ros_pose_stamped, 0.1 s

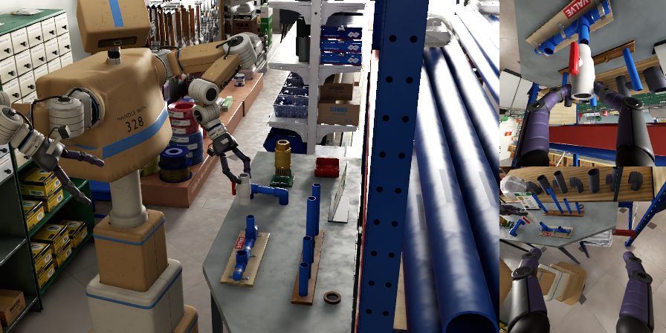R 193 -437 1297, 64 38 -67, 32 -92 -23, 126, tips 0 -74 146, 0 74 147. L 387 67 1109, 59 -22 -78, 34 94 0, 28, tips 0 22 145, 0 -22 146. Base. Camera 971 -1504 1899, -31 86 -41, 94 33 -1
right_pose: {position: {x: 0.1928, y: -0.4372, z: 1.2972}, orientation: {x: -0.907, y: -0.106, z: -0.371, w: 0.169}}
right_gripper: {position: 0.1261}
right_thumb: {thumb_x: 0.0000, thumb_y: -0.0744, thumb_z: 0.1461}
right_index: {index_x: 0.0000, index_y: 0.0736, index_z: 0.1467}
left_pose: {position: {x: 0.3874, y: 0.0671, z: 1.1089}, orientation: {x: 0.164, y: 0.929, z: -0.059, w: 0.326}}
left_gripper: {position: 0.0281}
left_thumb: {thumb_x: 0.0000, thumb_y: 0.0223, thumb_z: 0.1451}
left_index: {index_x: 0.0000, index_y: -0.0224, index_z: 0.1458}
base: {forward: 0.0000, left: 0.0000, turn_left: 0.000}

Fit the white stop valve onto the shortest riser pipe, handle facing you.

right_pose: {position: {x: 0.1927, y: -0.4369, z: 1.2973}, orientation: {x: -0.907, y: -0.107, z: -0.371, w: 0.169}}
left_pose: {position: {x: 0.4035, y: 0.0637, z: 1.0800}, orientation: {x: 0.091, y: 0.936, z: -0.031, w: 0.338}}
left_gripper: {position: 0.0136}
left_thumb: {thumb_x: 0.0000, thumb_y: -0.0064, thumb_z: 0.1315}
left_index: {index_x: 0.0000, index_y: 0.0196, index_z: 0.1229}
